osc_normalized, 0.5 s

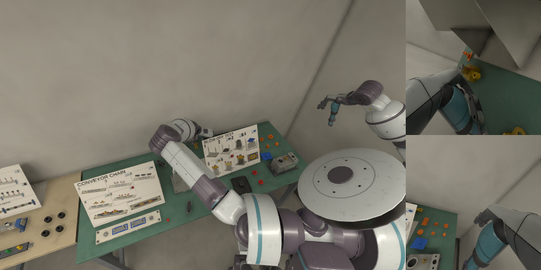R 668 -276 1341, 0 0 -100, 100 0 0, 119, tips 21 -14 152, 30 130 154, 6 130 155. L 824 394 927, 47 8 -88, -19 98 -2, 49, tips 22 -9 153, 22 -102 155, 8 -56 79. Base. Camera -167 371 2012, 68 3 -73, 6 -100 1

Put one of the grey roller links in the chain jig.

[0.000, 0.000, 0.000, 0.000, 0.000, 0.000, -1.00, 0.000, 0.000, 0.000, 0.000, 0.000, 0.000, 0.000, 0.000, 0.000, -0.384, 0.273, 0.540, -0.096, 0.026, 0.123, 0.42, 0.000, 0.000, 0.000, 0.000, 0.000, 0.000, 0.000, 0.000, 0.000, 0.000, 0.000, 0.000]
